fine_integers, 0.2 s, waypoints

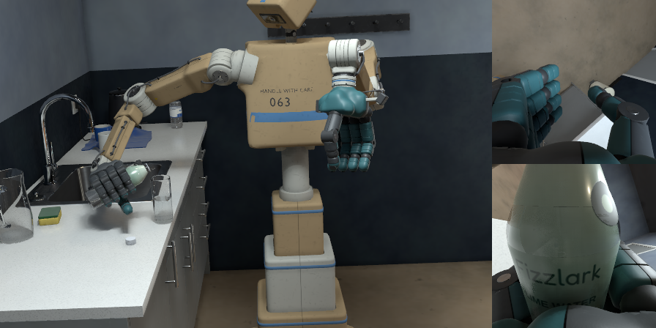R 410 -569 147, 93 36 -1, 15 -35 93, 10, tips 0 -65 180, 43 -28 143, 14 -28 143, -14 -28 143, -43 -28 143. L 761 76 320, 36 -8 -93, 78 -53 34, 49, tips 0 39 180, 43 -35 184, 14 -35 184, -14 -35 184, -43 -35 184. Camera 2326 -108 772, -96 -3 -28, -2 100 -5
41045,-56897,14720,13625,13400,17287,1048,0,-6458,18001,4273,-2831,14310,1425,-2831,14309,-1424,-2830,14310,-4273,-2830,14311,76072,7582,32019,25197,13695,4060,4869,0,3904,18046,4273,-3545,18393,1424,-3545,18393,-1425,-3545,18393,-4273,-3545,18393

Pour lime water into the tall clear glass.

41067,-56900,14768,13653,13459,17226,0,0,-6305,18027,4273,-3412,13354,1424,-3412,13354,-1424,-3411,13354,-4273,-3411,13355,76061,7607,32025,25196,13700,4059,4844,0,3886,18036,4273,-3546,18386,1424,-3546,18386,-1424,-3585,18387,-4273,-3546,18386
